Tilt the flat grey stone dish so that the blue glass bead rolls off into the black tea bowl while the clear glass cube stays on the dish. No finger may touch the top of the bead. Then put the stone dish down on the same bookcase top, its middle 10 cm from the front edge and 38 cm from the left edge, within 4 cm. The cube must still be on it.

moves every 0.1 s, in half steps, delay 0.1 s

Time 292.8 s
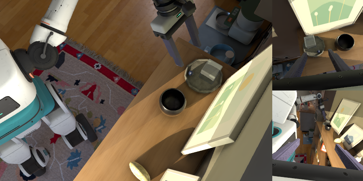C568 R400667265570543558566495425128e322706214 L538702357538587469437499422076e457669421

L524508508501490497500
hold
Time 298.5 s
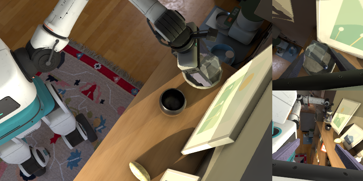C568 R400667265569543558566495425128e322706214 L551708347550587496493500400092e468660406

L452476443502534499500
L453486440499536498500
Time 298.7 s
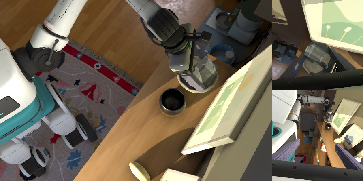C568 R400667265569543558566495425128e322706213 L546705341549587491481501402092e467659406

L452494438497536499500
L450496439498536501500
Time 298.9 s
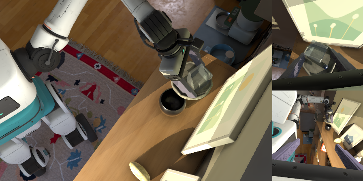C568 R400667265569543558566495425128e322706213 L541704335548586484467500406092e467660407

L452498438500536500500
L454500437500536500500
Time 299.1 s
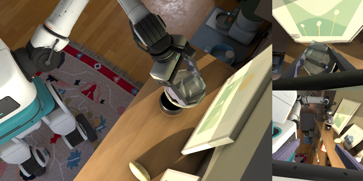C568 R400667265569543558566495425128e322706214 L535704328544587477455500411092e468661407

L454502437498538501500
L455500439497536502500
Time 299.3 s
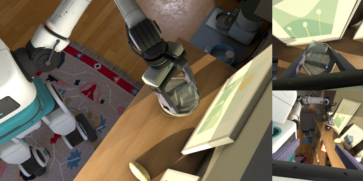C568 R400667265570543558566495425128e322706214 L531705321541587472443500418092e470662406

L458498444495534503500
L461496449493530504500
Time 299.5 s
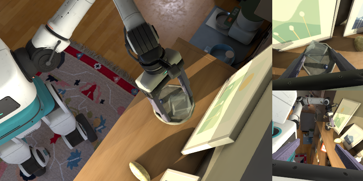C568 R400667265570543558566495425128e322706214 L526705315536587465432499426092e472664405

L467494459493524504500
L473494468495518503500
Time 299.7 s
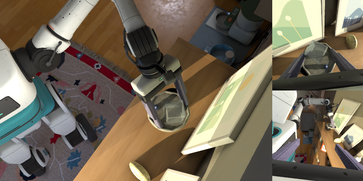C568 R400667265570543558566495425128e322706214 L522705309530587460425496434092e474665404

L482494478497512502500
L488494489498508501500
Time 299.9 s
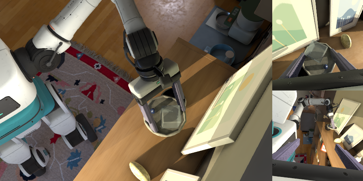C568 R400667265570543558566495425128e322706214 L519705306527586457421494439092e475666403

hold
hold
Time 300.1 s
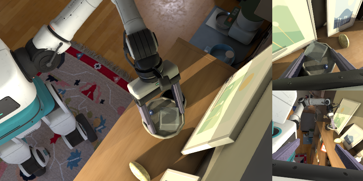C568 R400667265570543558566495425128e322706214 L518705305525586456419494441092e476666403

hold
L497494499495500503500
L497492499493500507500
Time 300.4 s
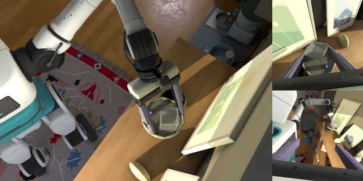C568 R400667265570543558566495425128e322706214 L518705305525586456420493441092e476666403

L498488501489500512500
L501484502485500514500
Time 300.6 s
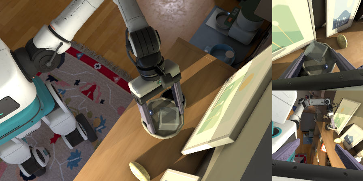C568 R400667265570543558566495425128e322706214 L518704305522586453420488441092e477668403

L500482500483500515500
L499484503483500515500
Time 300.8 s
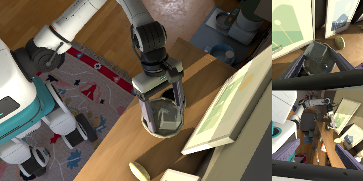C568 R400667265570543558566495425128e322706214 L518703305517584448421480443092e478671404

L499484503486500516500
L501484502485500514500
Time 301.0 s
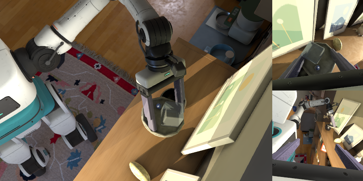C568 R400667265570543558566495425128e322706214 L518701305512581443422472444092e479675405

L500484500483500515500
L499486503485500517500
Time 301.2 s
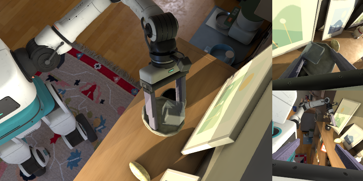C568 R400667265570543558566495425128e322706214 L519700305507579438424464446092e480678406

L502486503486500516500
L502486503485500514500
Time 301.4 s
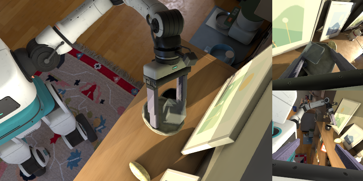C568 R400667265570543558566495425128e322706214 L519699306502575434427456448092e481682406

L502484503482500516500
L503484505481500519500
